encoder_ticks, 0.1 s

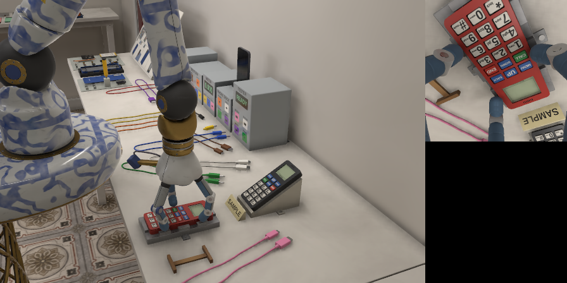R joints 24 32 -16 136 34 15 -100, 303 -190 39, -1 0 -100, 87 50 -1, 77, tips 0 -46 147, 41 24 146, -40 23 147. Torso joints 591. Base. Camera 91 -881 567, 34 83 -45, 93 -38 0
2315,2417,1869,3600,2430,2218,914,77,0,-46,147,41,24,146,-40,23,147,591,0,0,2048

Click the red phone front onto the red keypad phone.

2298,2399,1850,3603,2416,2235,925,79,0,-48,147,42,24,147,-41,24,147,591,0,0,2048
